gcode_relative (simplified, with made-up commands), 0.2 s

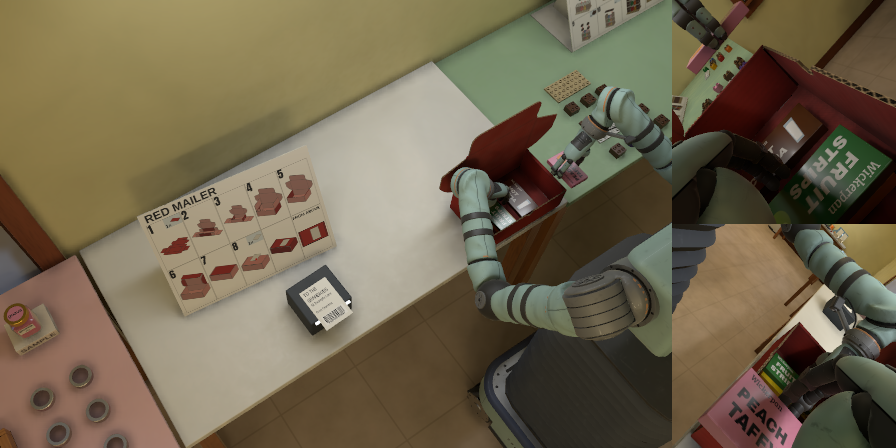R 406 -122 910, 0 0 -100, 0 100 0, 47, tips 14 9 105, 17 68 105, 4 68 105. L 460 55 810, 0 0 -100, 0 100 0, 61, tips 13 -2 105, 18 -76 105, 3 -76 105. Base. Camera -116 890 2404, 42 -26 -87, -54 -84 -1

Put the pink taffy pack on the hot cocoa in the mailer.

T1 G91 G1 X0.0 Y0.0 Z0.0 A0.0 B0.0 C0.0 S32.3
T2 G91 G1 X-0.1 Y-0.3 Z2.2
